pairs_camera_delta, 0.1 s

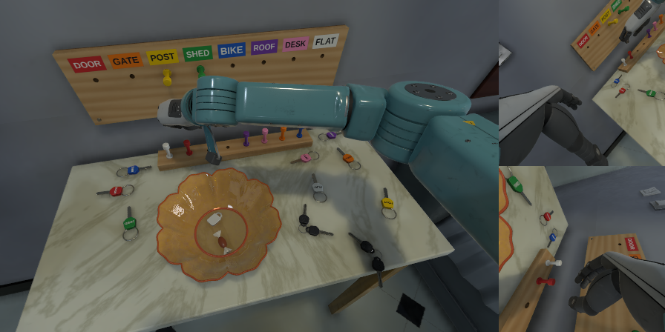R -146 -100 565, 4 1 100, -98 -20 4, 25, tips 15 26 124, 24 67 125, 7 66 125. L -466 38 314, 0 66 75, 7 75 -66, 96, tips 15 12 123, 21 -106 124, 4 -106 125. Base. Head -13 49. Camera 503, 0 -66 -75

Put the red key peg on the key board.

R: position x=-2 y=+16 z=+8 rotation rx=-9.5 ry=-0.9 rz=+2.8 grip=+1 thumb thumb_x=+0 thumb_y=+0 thumb_z=+0 index index_x=+0 index_y=+0 index_z=+0 middle middle_x=+0 middle_y=+0 middle_z=+0 | L: position x=+0 y=+0 z=+0 | base forward=+0 left=+0 turn_left=+0.0
